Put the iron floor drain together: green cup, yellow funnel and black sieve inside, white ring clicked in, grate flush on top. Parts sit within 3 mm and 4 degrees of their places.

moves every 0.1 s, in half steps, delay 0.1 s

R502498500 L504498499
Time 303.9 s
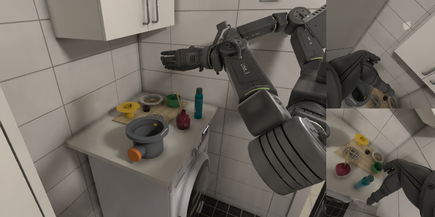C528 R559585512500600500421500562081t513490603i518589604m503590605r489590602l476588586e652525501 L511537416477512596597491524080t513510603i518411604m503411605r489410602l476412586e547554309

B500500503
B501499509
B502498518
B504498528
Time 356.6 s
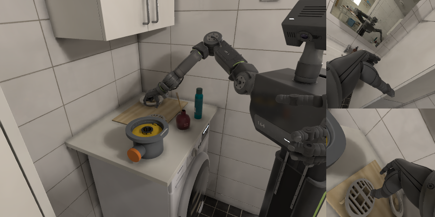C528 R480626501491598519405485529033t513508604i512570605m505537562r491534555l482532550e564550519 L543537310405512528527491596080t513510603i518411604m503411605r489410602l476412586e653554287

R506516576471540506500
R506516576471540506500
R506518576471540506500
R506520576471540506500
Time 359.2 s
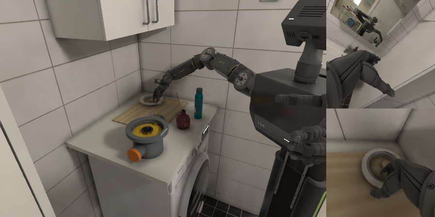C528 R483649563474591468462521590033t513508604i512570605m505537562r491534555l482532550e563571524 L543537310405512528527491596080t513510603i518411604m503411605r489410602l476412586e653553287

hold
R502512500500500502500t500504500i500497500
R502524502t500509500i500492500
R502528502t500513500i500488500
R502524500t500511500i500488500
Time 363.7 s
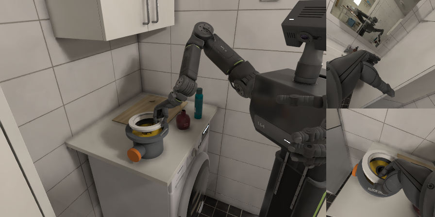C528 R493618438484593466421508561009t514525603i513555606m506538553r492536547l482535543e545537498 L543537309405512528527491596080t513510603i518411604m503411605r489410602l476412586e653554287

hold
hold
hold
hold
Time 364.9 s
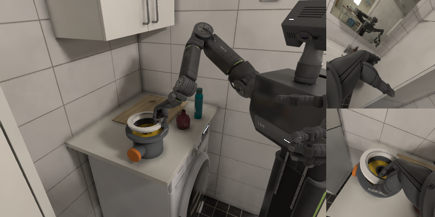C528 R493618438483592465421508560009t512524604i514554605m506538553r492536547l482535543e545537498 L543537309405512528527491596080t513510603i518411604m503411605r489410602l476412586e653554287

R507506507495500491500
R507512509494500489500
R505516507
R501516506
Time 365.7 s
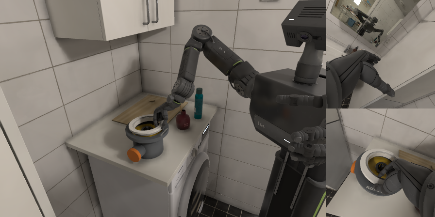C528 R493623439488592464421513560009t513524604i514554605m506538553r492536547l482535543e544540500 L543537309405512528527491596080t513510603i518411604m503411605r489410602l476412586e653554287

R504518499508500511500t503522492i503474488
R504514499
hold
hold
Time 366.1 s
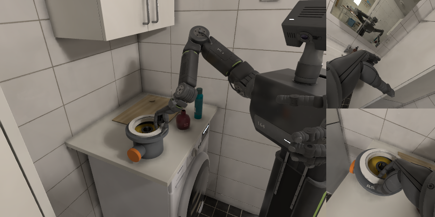C528 R493626439483593467421507560009t513524604i514554605m506538553r492536547l482535543e541541498 L543537309405512528527491596080t513510603i518411604m503411605r489410602l476412586e653554287

R502500502500500502500
hold
hold
R502498502
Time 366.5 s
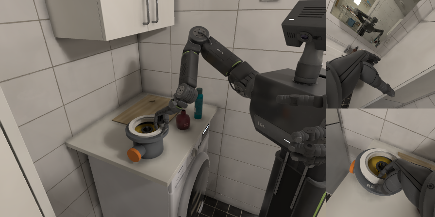C528 R493626439482593467420506560009t513524604i514554605m506538553r492536547l482535543e540541497 L543537309405512528527491596080t513510603i518411604m503411605r489410602l476412586e653554287

Rt503517495i502480492
Rt501506499i500493498
R502494502t500499500i500501500
Rt500499500i501501500
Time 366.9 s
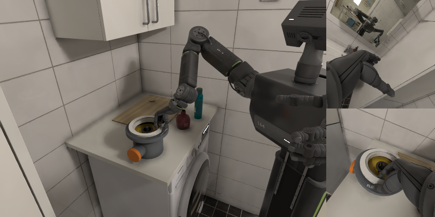C528 R493626439482593467420506560010t513523604i513555606m506538553r492536547l482535543e541541498 L543537309405512528527491596080t513510603i518411604m503411605r489410602l476412586e653554287

R502490502t500498500i501501500
R495476505t500498500i500501500
R483460508502500502500t500494500i500506500m500500501r500499501l500500501
R450460521509500507500t500494500i499506500m500499504r500498503l501498502
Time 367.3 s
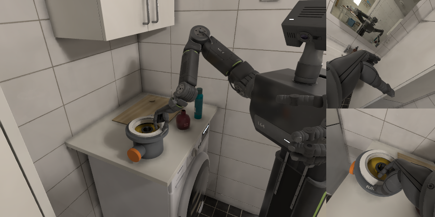C528 R493623439482593467420506560014t513521604i514557606m506538553r492536547l482535543e541540498 L543537309405512528527491596080t513510603i518411604m503411605r489410602l476412586e653554287

R422472533513500510500m500500505r500498505l500499503
R414490536515500510500m500500505r500499503l501498504
R425502530511500509500m500500505r500500502l500499505
R454506520507500505500r500500502
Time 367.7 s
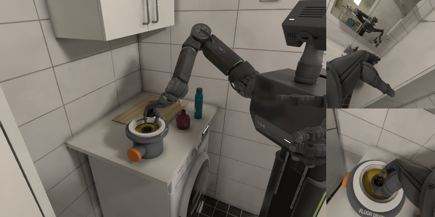C528 R481619444478594474420498560022t513516604i513563606m506538558r492534551l482533546e542538497 L543537309405512528527491596080t513510603i518411604m503411605r489410602l476412586e653554287

Rm500499503
Rr500500502
Rr500500502l500501501
hold
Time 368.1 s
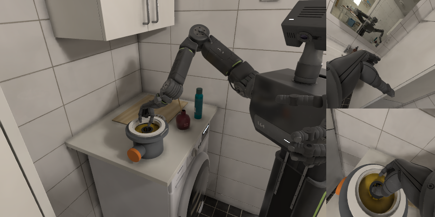C528 R476620446477594476420496560022t513515604i513563606m506536562r492534553l482532549e540539496 L543537310405512528527491596080t513510603i518411604m503411605r489410602l476412586e653554287

Rr500500502
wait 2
Rt500495501i499508499m499501504r500500501
Rt500480500i500524496m498510520r499499511l501499505
Rt499466494i503535491m498539534r498520535l500505524
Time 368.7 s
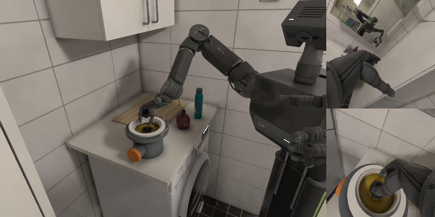C528 R476620446477594476420496560023t512515604i513564606m505536563r492534556l482533550e540539496 L543537309405512528527491596080t513510603i518411604m503411605r489410602l476412586e653554287

Rt498462487i505538486m498566526r496553540l495534538
Rt500471485i505527487m499565509r498576519l491566521
Rm501542494l493565499
Ri501505496r501532490l496540485
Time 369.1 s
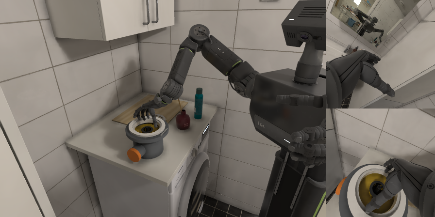C528 R476620446477594476420496560081t511475595i517605593m503594597r489578599l479562589e540539496 L543537309405512528527491596080t513510603i518411604m503411605r489410602l476412586e653554287

Rt501498498r501510494
R500500500l499506493
R500510500l499504495
R500522500
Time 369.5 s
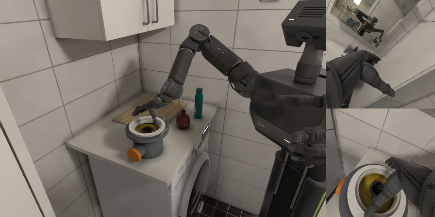C528 R476620446477594476420496560081t513469590i518610590m504610591r490610588l475602574e540539496 L543537309405512528527491596080t513510603i518411604m503411605r489410602l476412586e653554287

R502530500
R502532500
R502528502
R502526502
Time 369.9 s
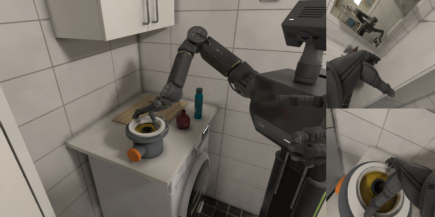C528 R476625446477594476420496560081t513469589i518610590m504610591r490611587l474605570e538541495 L543537309405512528527491596080t513510603i518411604m503411605r489410602l476412586e653554287

R502524502
R502526502t499500500
R500530502r499499501
R498532502t497500500m498499502r498499502
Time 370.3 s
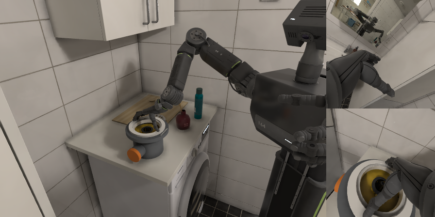C528 R477627446476594476420495560081t515468589i518610590m505612589r491612586l474605570e536543494 L544537309405512528527491596080t513510603i518411604m503411605r489410602l476412586e653554287

R498534502t495501500m497498502r497498503
R498536500t494501501m496498503
R496536501t493501501
R496534501t492501501m495497504r495496504
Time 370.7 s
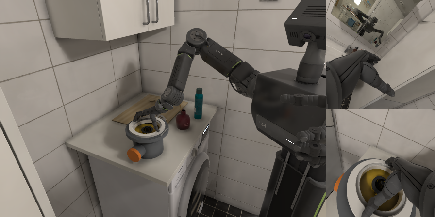C528 R477628446476594476420495560081t517468588i518610590m506613589r492613586l474605570e536543494 L544537309405512528527491596080t513510603i518411604m503411605r489410602l476412586e653554287

R496524501m494496504r495495504
R496512501
R496494501t491501501m494495504r494494504
R498476502t491502501m494495504r495494504
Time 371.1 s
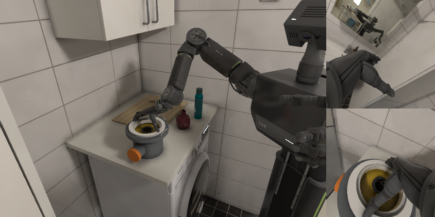C528 R476627446476594476420495560081t515468588i518610590m504612590r490613587l474605570e536543494 L544537309405512528527491596080t513510603i518411604m503411605r489410602l476412586e653554287

R500462502t492502501r496495504
R504452503t495501501m498498502
R506460503t503499500m503502498r502502499
Rt506499500r504503497
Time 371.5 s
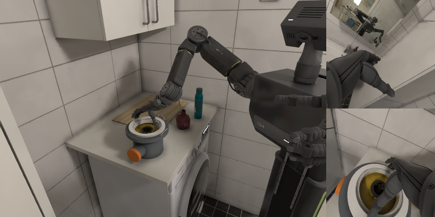C528 R476622446477594476420496560081t506470589i518610590m499608593r486607591l474605570e539540495 L543537310405512528527491596080t513510603i518411604m503411605r489410602l476412586e653554287

Rr504503497
Rm502501499r502502498
R500500500
hold
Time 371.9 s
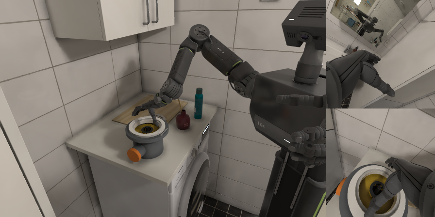C528 R476620446477594476420496560081t512469589i518610590m503610591r490611588l474605570e540539496 L543537309405512528527491596080t513510603i518411604m503411605r489410602l476412586e653554287

Lm500501500
Li498500500m500513500r500507501l500501501
Li497500500m500540488r500532497l501517506
Li496500500m501547471r501553476l505544499
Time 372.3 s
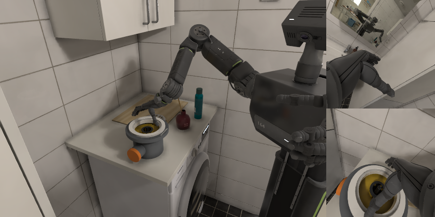C528 R476620446477594476420496560081t512469589i518610590m504610591r490611587l474605570e540539495 L543537310405512528527491596080t513510603i517411604m503418605r489414603l476413586e653554287

Li497500500m502537460r502548460l506553476
Li498500500m502516468r502525458l504537460
Lr501505474
Lr500500492l500499485
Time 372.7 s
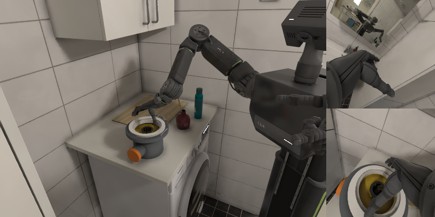C528 R476620446477594476420496560081t512469589i518610590m504610591r490611587l474605570e540539495 L543537309405512528527491596061t513510603i513411604m505463565r491467562l482468560e653554287

Lr500500498l500499495
R502488500 Lt500495501i500505501r500500498
R504468497 Lt500489501i500511501
R509440493 Lt500488501i500511501
